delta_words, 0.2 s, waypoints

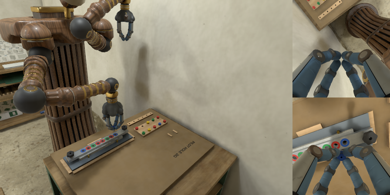R -173 712 959, 1 100 0, 94 0 -34, 16, tips 0 -18 178, 19 0 178, 0 18 178, -17 -1 178. L -137 245 1351, 0 100 0, -57 0 -82, 10, tips 0 14 179, 14 0 178, 0 -15 179, -14 0 178. Base. Camera 867, 2 46 89, 100 -4 0

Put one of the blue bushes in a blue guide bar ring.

R left 37 near 35 ccw 4 close 15t500509495i486498492m502486493r514501492 L right 0 close 1i500500500m500500500r500500500 B500500500
